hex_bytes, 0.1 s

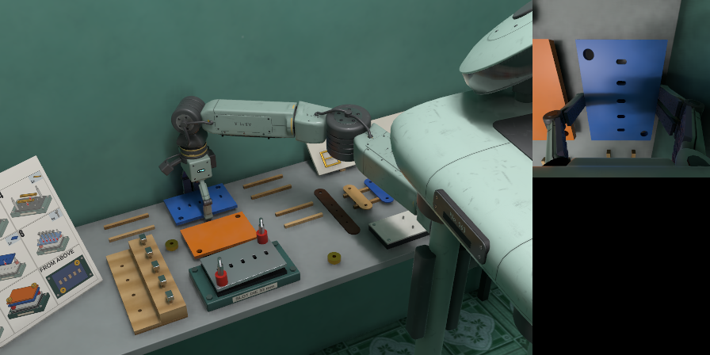R -209 979 1329, 0 100 0, -41 0 91, 104. Base. Camera 1774, -3 57 82, 100 5 0

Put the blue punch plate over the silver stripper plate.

7FD7C975A8008008003FD800800800
